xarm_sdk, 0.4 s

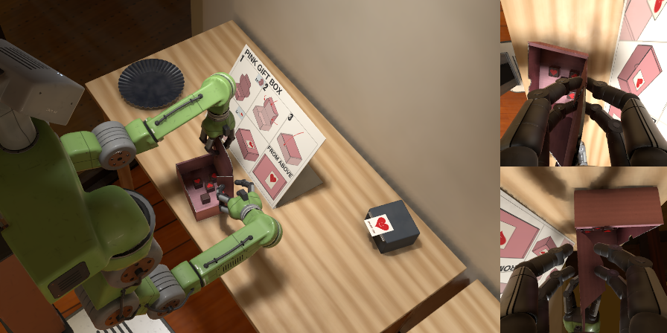R 505 -29 109, 27 81 -53, -95 32 0, 26, tips 18 -21 146, 18 21 146, -18 23 147, -18 -21 146. L 558 99 149, 0 0 -100, 99 -12 0, 0, tips 18 6 144, 18 -8 145, -18 -14 144, -18 -2 143. Base. Camera -91 -674 1547, 40 39 -83, 75 -66 5
right.set_servo_cartesian([505.1, -29.2, 109.4, 179.7, 58.2, -109.0])
right.set_gripper_position(178)
right.move_thumb(18.5, -21.0, 146.1)
right.move_index(18.4, 21.5, 146.4)
right.move_middle(-18.4, 23.1, 147.2)
right.move_ring(-18.4, -21.2, 146.4)
left.set_servo_cartesian([558.1, 99.0, 148.7, 180.0, 0.0, 83.3])
left.set_gripper_position(0)
left.move_thumb(18.4, 5.5, 144.3)
left.move_index(18.4, -7.8, 145.4)
left.move_middle(-18.4, -13.8, 144.1)
left.move_ring(-18.4, -1.6, 143.0)
base.move(0.0, 0.0, 0.0)

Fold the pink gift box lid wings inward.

right.set_servo_cartesian([506.3, -26.3, 109.3, 179.9, 58.2, -108.9])
right.set_gripper_position(182)
right.move_index(18.4, 22.2, 146.2)
right.move_middle(-18.4, 22.1, 147.2)
right.move_ring(-18.4, -21.1, 146.5)
left.set_servo_cartesian([558.0, 98.8, 149.1, 180.0, 0.1, 83.4])
left.move_thumb(18.4, -17.4, 130.3)
left.move_index(17.4, 22.2, 126.5)
left.move_middle(-19.4, 10.2, 131.1)
left.move_ring(-19.4, -11.6, 138.0)
base.move(0.0, -0.1, 0.0)
